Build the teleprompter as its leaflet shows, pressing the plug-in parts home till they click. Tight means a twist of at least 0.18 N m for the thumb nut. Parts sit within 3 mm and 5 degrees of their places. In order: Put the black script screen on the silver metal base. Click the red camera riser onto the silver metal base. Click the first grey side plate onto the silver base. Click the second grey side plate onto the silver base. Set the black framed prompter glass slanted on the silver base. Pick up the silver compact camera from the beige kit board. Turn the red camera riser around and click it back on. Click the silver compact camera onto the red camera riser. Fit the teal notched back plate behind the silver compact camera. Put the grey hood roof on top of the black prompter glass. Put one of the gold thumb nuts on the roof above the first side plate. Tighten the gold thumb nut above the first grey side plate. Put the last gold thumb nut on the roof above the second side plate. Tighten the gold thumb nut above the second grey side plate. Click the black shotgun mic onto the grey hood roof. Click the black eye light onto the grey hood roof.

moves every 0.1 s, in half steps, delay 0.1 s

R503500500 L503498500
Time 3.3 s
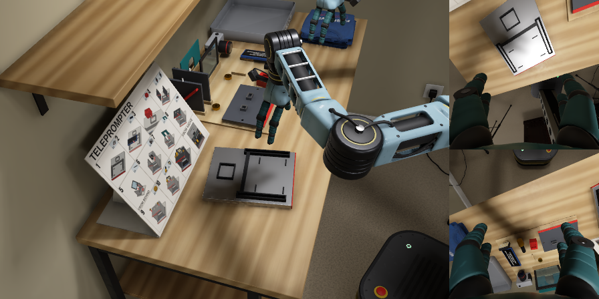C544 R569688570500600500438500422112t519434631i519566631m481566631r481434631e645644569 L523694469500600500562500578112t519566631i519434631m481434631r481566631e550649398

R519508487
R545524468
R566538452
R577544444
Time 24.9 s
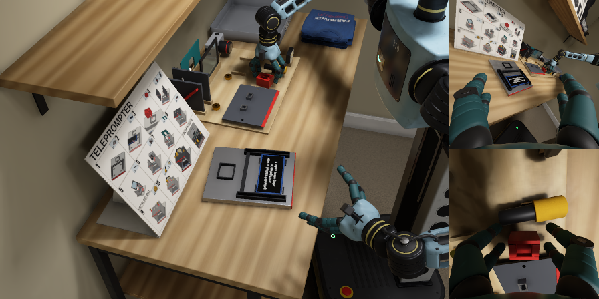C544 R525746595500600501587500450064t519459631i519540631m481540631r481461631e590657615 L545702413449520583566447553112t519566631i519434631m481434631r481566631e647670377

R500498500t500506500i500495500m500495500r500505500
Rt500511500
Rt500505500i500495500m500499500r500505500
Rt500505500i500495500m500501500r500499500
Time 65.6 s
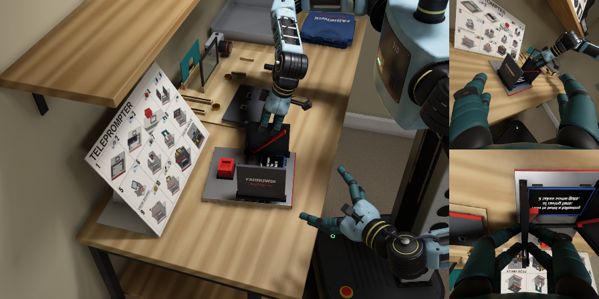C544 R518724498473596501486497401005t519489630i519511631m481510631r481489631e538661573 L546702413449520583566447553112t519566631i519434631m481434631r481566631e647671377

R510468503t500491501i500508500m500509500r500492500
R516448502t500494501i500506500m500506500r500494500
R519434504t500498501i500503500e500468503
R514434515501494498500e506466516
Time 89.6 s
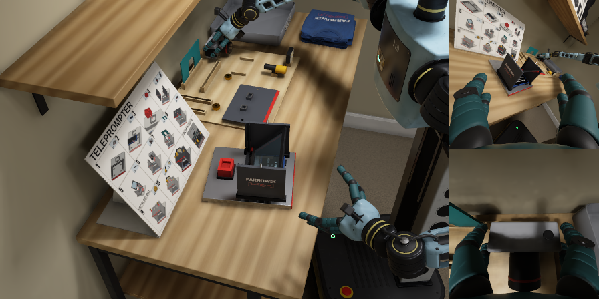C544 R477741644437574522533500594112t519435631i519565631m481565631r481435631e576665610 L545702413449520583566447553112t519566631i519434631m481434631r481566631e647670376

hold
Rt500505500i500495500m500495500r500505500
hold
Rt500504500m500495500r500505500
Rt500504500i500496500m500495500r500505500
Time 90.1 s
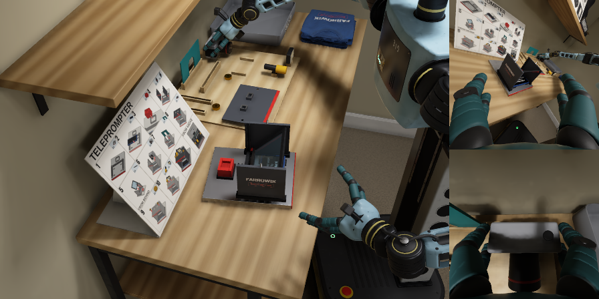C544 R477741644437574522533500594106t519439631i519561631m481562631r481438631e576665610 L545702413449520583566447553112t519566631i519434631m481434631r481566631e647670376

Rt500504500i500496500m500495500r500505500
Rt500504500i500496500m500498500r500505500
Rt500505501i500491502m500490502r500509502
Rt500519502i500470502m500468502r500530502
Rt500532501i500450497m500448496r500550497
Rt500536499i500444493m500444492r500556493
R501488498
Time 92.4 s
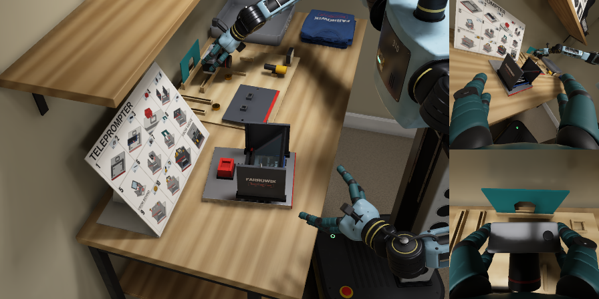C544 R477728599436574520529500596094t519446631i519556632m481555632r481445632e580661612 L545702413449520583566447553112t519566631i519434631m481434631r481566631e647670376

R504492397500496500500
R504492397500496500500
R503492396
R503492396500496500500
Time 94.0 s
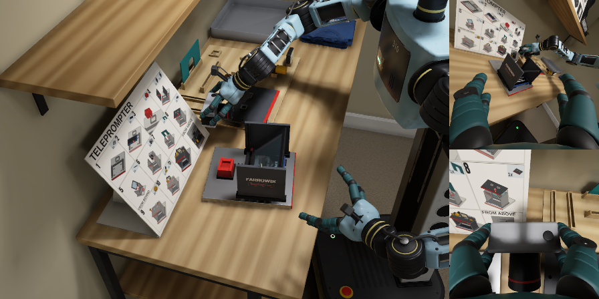C544 R478725523435575514521500598094t519446631i519556632m481555632r481445632e552685584 L545702413449520583566447553112t519566631i519434631m481434631r481566631e647670377

R516494384499496502500e498568388
R517494394499496502500e508560393
R517492407499496502500e513550399
R521494419499496502500e517540411
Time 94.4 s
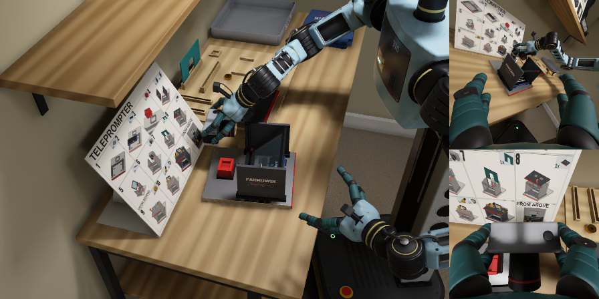C544 R480725503435575513519500598094t519446631i519556632m481555632r481445632e551697564 L545702413449520583566447553112t519566631i519434631m481434631r481566631e647670377

R524494429e517530424
R527494431499496502500e519526428
R535496424e521520426
R534502431500496500500e522518435
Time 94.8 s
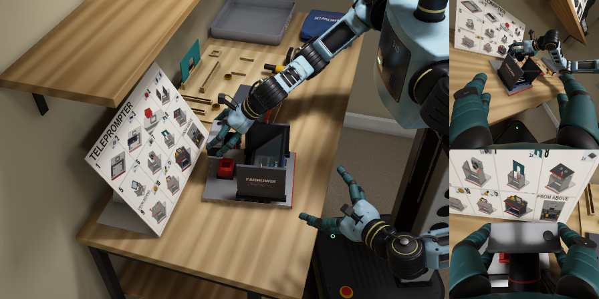C544 R483724489434575512517500598094t519446631i519556632m481555632r481445632e554703550 L545702413449520583566447553112t519566631i519434631m481434631r481566631e647670377

R528512451e522516452
R516518474e519514474
R509518491
R503514500
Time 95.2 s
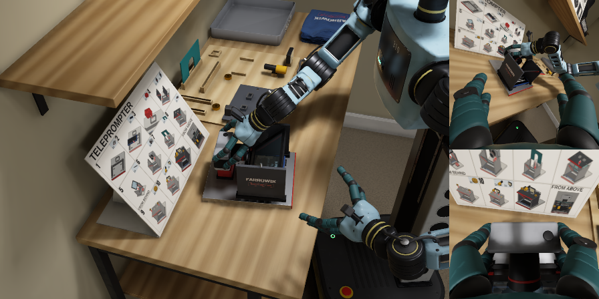C544 R487726481434575511516500599094t519446631i519556632m481555632r481445632e558706540 L545702413449520584566447553112t519566631i519434631m481434631r481566631e647670377

hold
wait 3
R503496502
R505496503
R504496505
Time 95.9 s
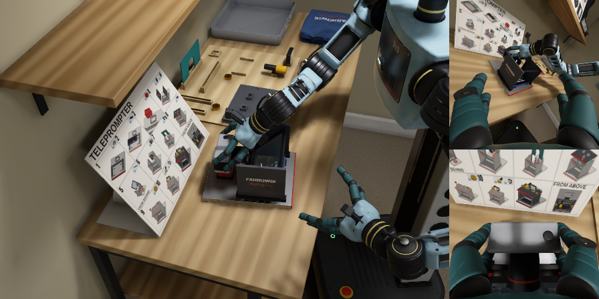C544 R487728481434575511516500599094t519446631i519556632m481555632r481445632e559707540 L545702413449520583566447553112t519566631i519434631m481434631r481566631e647670377

hold
hold
R503496502
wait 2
R503500502
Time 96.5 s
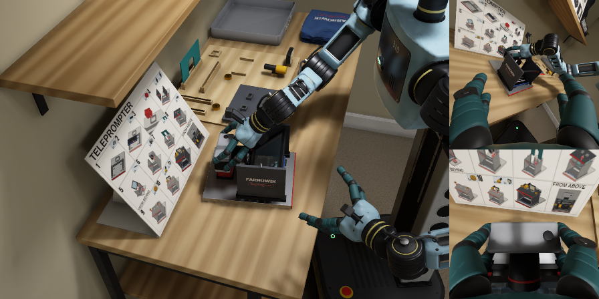C544 R488728481434575511516500599094t519446631i519556632m481555632r481445632e559707540 L545702413449520583566447553112t519566631i519434631m481434631r481566631e647670377

R503504502
R503512502
R503518502
R500518503
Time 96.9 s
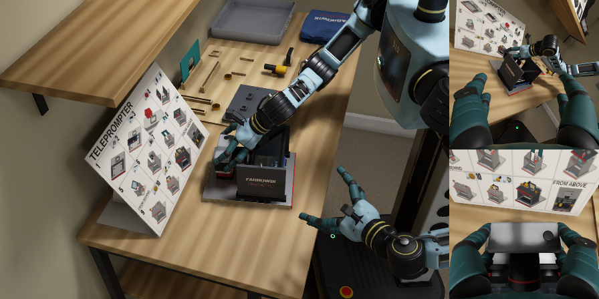C544 R488730481434575511516500599094t519446631i519556632m481555632r481445632e560707541 L545702413449520583566447553112t519566631i519434631m481434631r481566631e647670377

R500514503
R500510503
R498510503
R498514503
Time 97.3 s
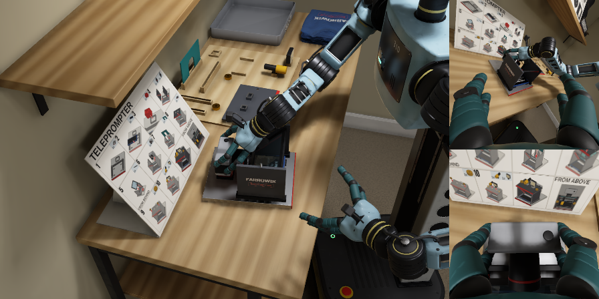C544 R488732481434574511516500599094t519446631i519556632m481555632r481445632e560708541 L546702413449520583566447553112t519566631i519434631m481434631r481566631e647670377

R495518504
R495522504
R495524504
hold
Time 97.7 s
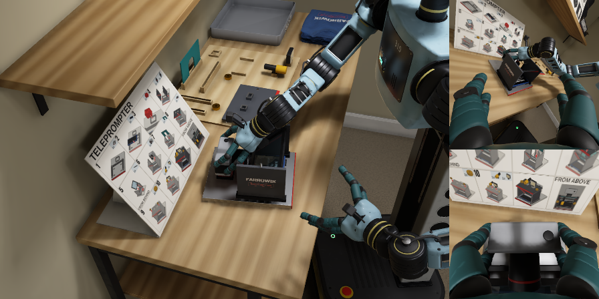C544 R488732481434574510516500599094t519446631i519556632m481555631r481445632e560708540 L546702413449520583566447553112t519566631i519434631m481434631r481566631e647670376

hold
R497514505
R499508504
R499506504
hold
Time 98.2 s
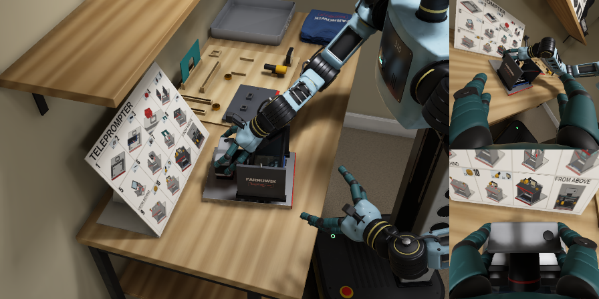C544 R488732481434574511516500599094t519446631i519556632m481555632r481445632e560708540 L546702413449520583566447553112t519566631i519434631m481434631r481566631e647670376

hold
hold
R500502503
R500498503
R500496503500498500500
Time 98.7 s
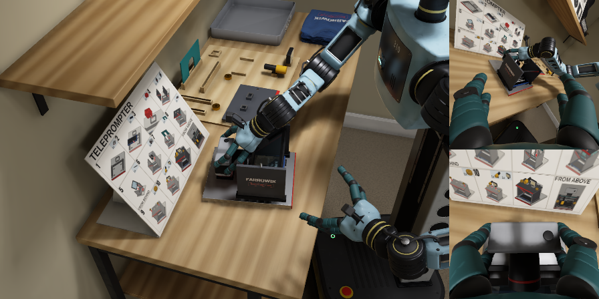C544 R488732481434575511516500599094t519446631i519556632m481555632r481445632e560708540 L546702413449520583566447553112t519566631i519434631m481434631r481566631e647670376

R502496501500496500500
hold
hold
hold
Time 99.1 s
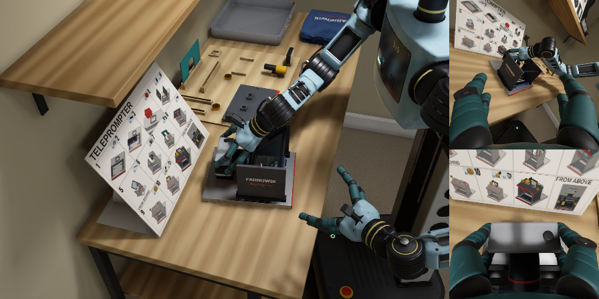C544 R487732481434575510514500599094t519446631i519556632m481555632r481445632e561708541 L545702413449520583566447553112t519566631i519434631m481434631r481566631e647670376

hold
hold
R500498503
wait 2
R500486503
R502476501e490492500
R502468501
R502468501
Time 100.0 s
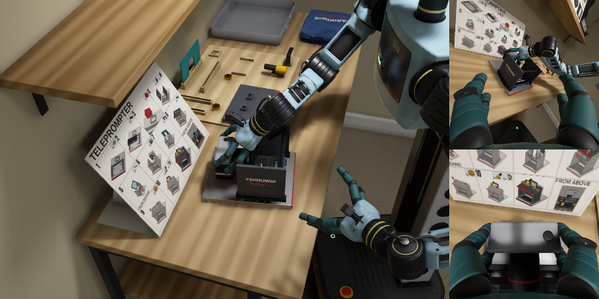C544 R487731481434575510514500599094t519446631i519556632m481555632r481445632e560708541 L545702413449520583566447553112t519566631i519434631m481434631r481566631e647670377

R503476502
hold
hold
R502496501
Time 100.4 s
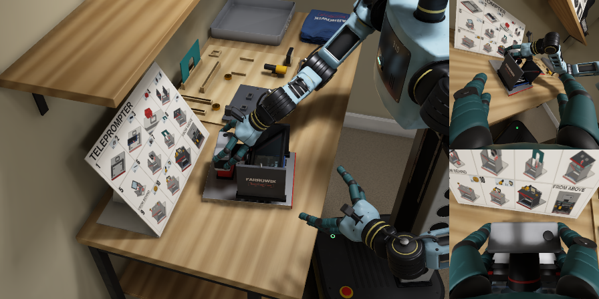C544 R487727481434575509514500599094t519446631i519556632m481555632r481445632e559707541 L545702413449520584566447553112t519566631i519434631m481434631r481566631e647670377

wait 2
R503502502
R503506502500502500500
R505510503
R504512501500502500500
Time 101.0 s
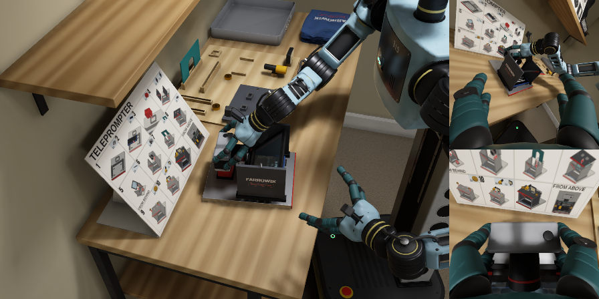C544 R487727481434575510514500599094t519446631i519556632m481555632r481445632e559707541 L545702413449520583566447553112t519566631i519434631m481434631r481566631e647670377

R504516501
R504520501
R503518502
R500514503
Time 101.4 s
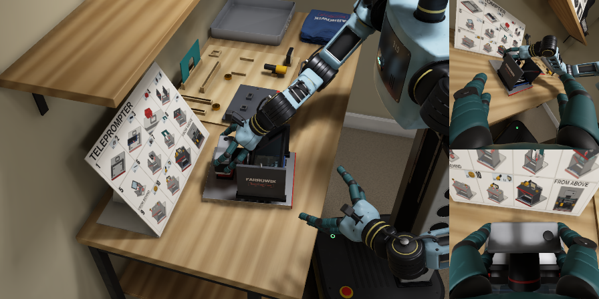C544 R487731481434575510515500599094t519446631i519556632m481555632r481445632e560708540 L545702413449520583566447553112t519566631i519434631m481434631r481566631e647670377

R498510503
R498512503
R496516502
R495520504
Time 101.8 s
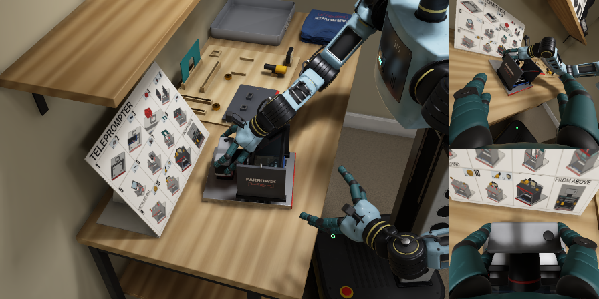C544 R488732481434574510515500599094t519446631i519556632m481555631r481445632e560708540 L546702413449520583566447553112t519566631i519434631m481434631r481566631e647670376

R493524503
R492528504
hold
hold
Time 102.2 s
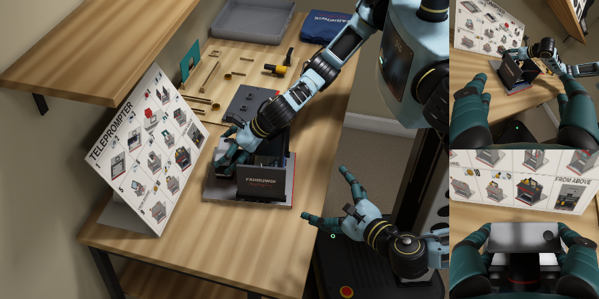C544 R487732481434574510515500599094t519446631i519556632m481555631r481445632e560708540 L546702413449520583566447553112t519566631i519434631m481434631r481566631e647670376

R495516504
R498508503
R500506503
Re498498503
hold
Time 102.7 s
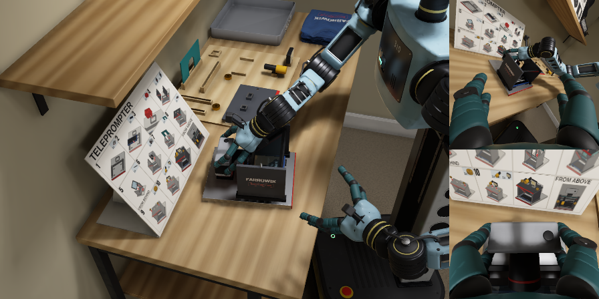C544 R488732481434575510515500599094t519446631i519556632m481555631r481445632e561708540 L546702413449520583566447553112t519566631i519434631m481434631r481566631e647670376

hold
hold
R499502502
R500498503500498500500
hold
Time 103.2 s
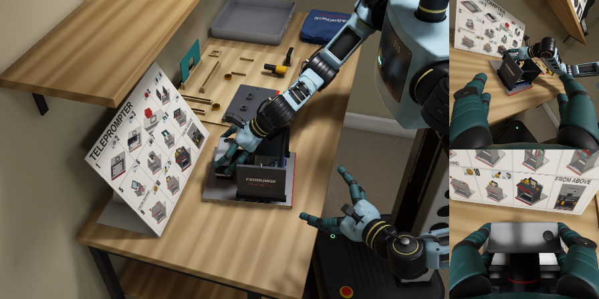C544 R487732481434575510515500599094t519446631i519556632m481555632r481445632e560708541 L546702413449520583566447553112t519566631i519434631m481434631r481566631e647670376

R502498501500496500500
hold
hold
hold
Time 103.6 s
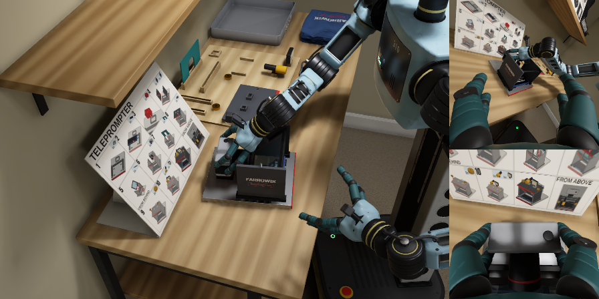C544 R488732481434575509514500599094t519446631i519556632m481555632r481445632e560708541 L545702413449520583566447553112t519566631i519434631m481434631r481566631e647670376

R502486501
R502476501
R502468501
R502466501
R503474502
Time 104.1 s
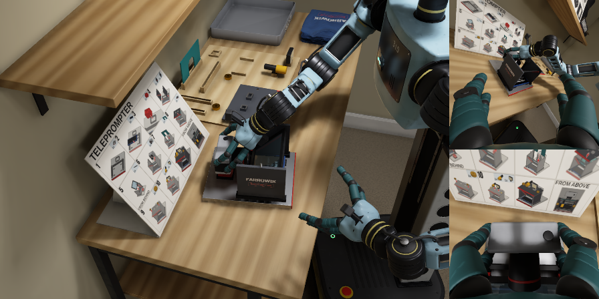C544 R487729481434575509513500599094t519446631i519556632m481555632r481445632e560707541 L545702413449520583566447553112t519566631i519434631m481434631r481566631e647670377

hold
hold
hold
R500480507
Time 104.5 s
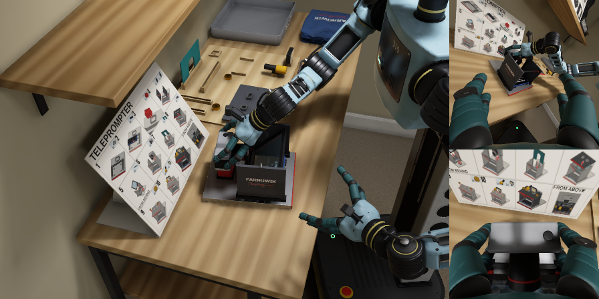C544 R487726481434575509513500599094t519446631i519556632m481555632r481445632e559707541 L545702413449520583566447553112t519566631i519434631m481434631r481566631e647670377

R495466514
R483466537e485490524
R473478562e489494543
R467492584e497498559
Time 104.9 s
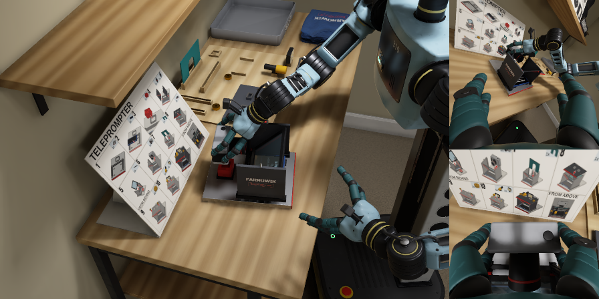C544 R485722485434575509513500599094t519446631i519556632m481555632r481445632e558706542 L545702413449520584566447553112t519566631i519434631m481434631r481566631e647670377

R468496593e504502564
R478498590e509502563
R488498585e513504561
R496496588e518502564
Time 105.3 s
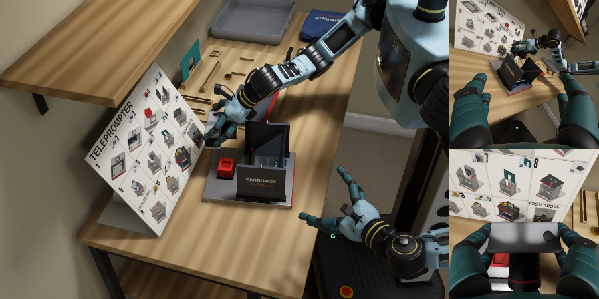C544 R480722498434575509513500599094t519446631i519556632m481555632r481445632e558706553 L545702413449520584566447553112t519566631i519434631m481434631r481566631e647670377

R499496598e524502573
R502494614e531498584
R503494627e538492591
R504494626e541488588
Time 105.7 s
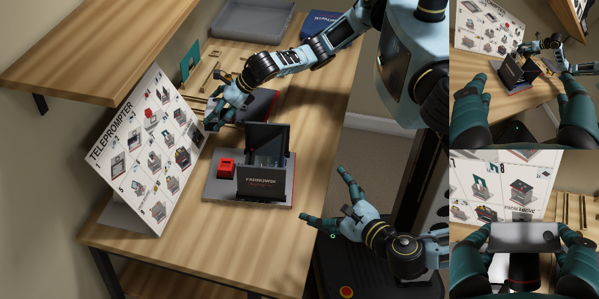C544 R480721518434575509513500599094t519446631i519556632m481555632r481445632e562706566 L545702413449520584566447553112t519566631i519434631m481434631r481566631e647670377

R504494616e541484581
R505494604e538482571
R505496592e536482560
R504500564e525486540
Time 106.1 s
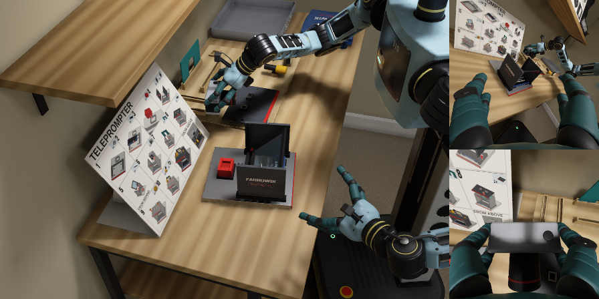C544 R480721538434575509513500599094t519446631i519556632m481555632r481445632e570704581 L545702413449520584566447553112t519566631i519434631m481434631r481566631e647670377

R503500534
hold
hold
hold
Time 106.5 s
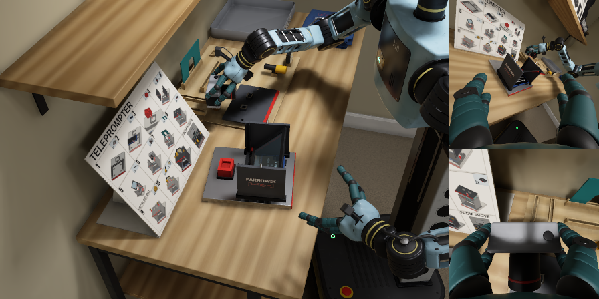C544 R480721544434575509513500599094t519446631i519556632m481555632r481445632e573702586 L545702413449520583566447553112t519566631i519434631m481434631r481566631e647669376

hold
L481500509498492496500t500494500i500506500m500506500r500494500
L456500517494484488500t500488500i500512500m500512500r500488500
L423502529490474480500t500488500i500512500m500512500r500488500
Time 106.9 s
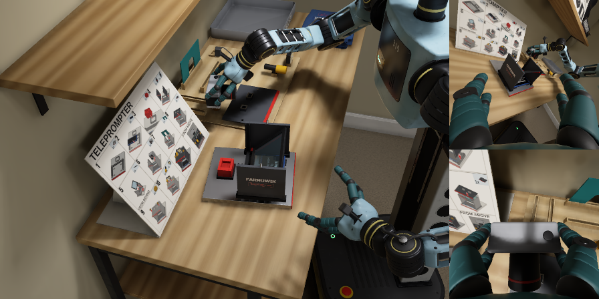C544 R480721544434575509513500599094t519446631i519556632m481555632r481445632e573702586 L543702414447521582564446555110t519563631i519437631m481437631r481563631e646669376

R502498501 L401504535487464474500t500489500i500511500m500511500r500489500
L387506538484458471500t500489500i500511500m500511500r500489500
L387506538482456470500t500489500i500511500m500511500r500489500
L404502538485462477500t500489500i500511500m500511500r500489500
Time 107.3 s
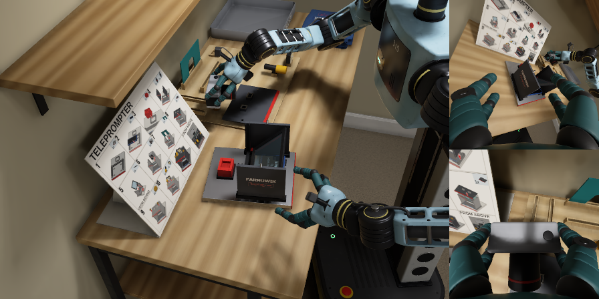C544 R480721544434575509513499599094t519446631i519556632m481555632r481445632e573702586 L528704418438535570545443569084t519549631i519449631m481449631r481551631e635662368

L426496538492470484500t500490500i500511500m500511500r500489500
L445494539496478488500t500496500i500509500m500509500r500491500
L452496537498480489500t500496500i500504500m500504500r500496500
L443500535494476484500i500503500m500503500r500497500
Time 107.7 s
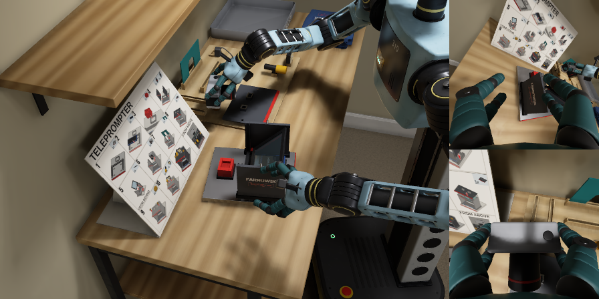C544 R480721544434575509513499599094t519446631i519556632m481555632r481445632e573702586 L513705424432549554523444580060t519537631i519461631m481461631r481538631e614651361

L419502541492466477500t500488498i500515497m500515497r500485497
L402502551489456470500t500496499i500507499m500507499r500493499
L399504563490448466500t500502500i500499500m500499500r500501500
L406506573489446463500
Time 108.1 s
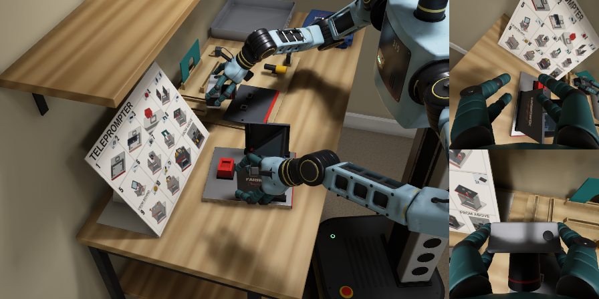C544 R480721544434575509513499599094t519446631i519556632m481555632r481445632e573702586 L498707432432563538497446584043t519530630i519471630m481471630r481529630e596657361

L415508582492446463500
L423510590495446459500t500501500
L432516599495444455500
L444524603496442453500
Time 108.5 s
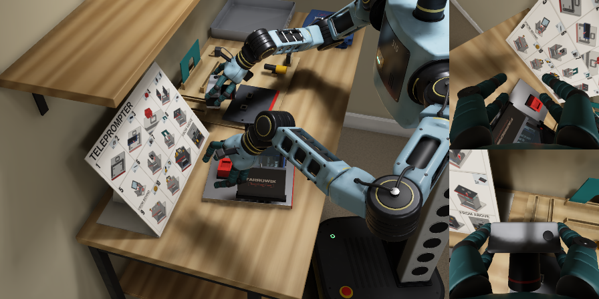C544 R480721544434575509513499599094t519446631i519556632m481555632r481445632e573702586 L482710446442580515457455578054t519535631i519465631m481465631r481535631e565665375

L461530603499442453500
L482538598503442455500
L505542590506444457500
L526550585509446457500
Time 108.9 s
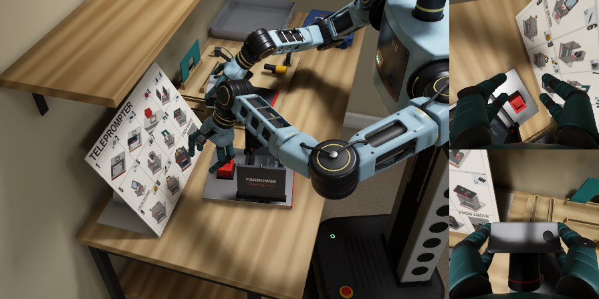C544 R480721545434575509513500599094t519446631i519556632m481555632r481445632e573702586 L476715461462593500426470560054t519535631i519465631m481465631r481535631e545667401

L544560580511446457500
L553564574512448459500
L550562560510456468500
L537550544509468477500
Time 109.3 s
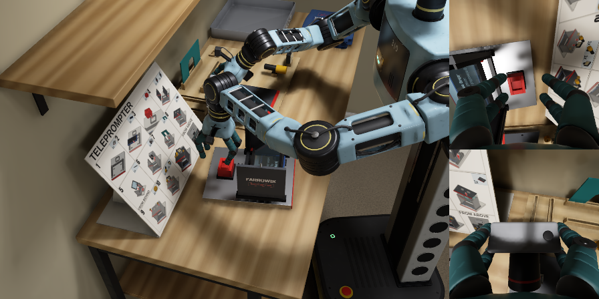C544 R480721545434575509513500599094t519446631i519556632m481555632r481445632e573702586 L483727477492600498404493527054t519535631i519465631m481465631r481535631e540671420

L524536522
L511522508
L506510499500498500500
hold
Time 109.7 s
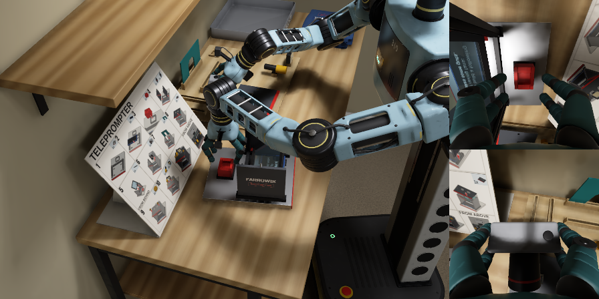C544 R480721545434575509513500599094t519446631i519556632m481555632r481445632e573702586 L487734482500600500401500516054t519535631i519465631m481465631r481535631e541675426

L501498498500500500500
hold
hold
hold
